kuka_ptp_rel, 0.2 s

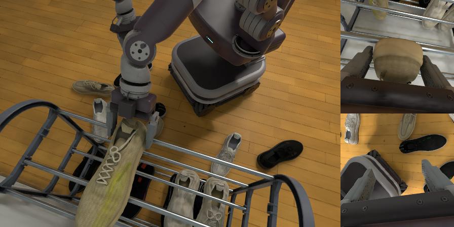R joints -11 27 12 106 35 39 108, 421 -35 455, -6 35 -93, 81 -53 -25, 94. L joints 9 34 -7 96 139 -33 -114, 588 352 584, 42 42 -80, -70 71 1, 94. Torso joints 204. Camera 574 552 1063, -20 -40 -90, -89 45 0

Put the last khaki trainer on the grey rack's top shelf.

L: PTP_REL {A1 -2.12, A2 -4.08, A3 -0.13, A4 3.18, A5 0.01, A6 -2.28, A7 1.72}
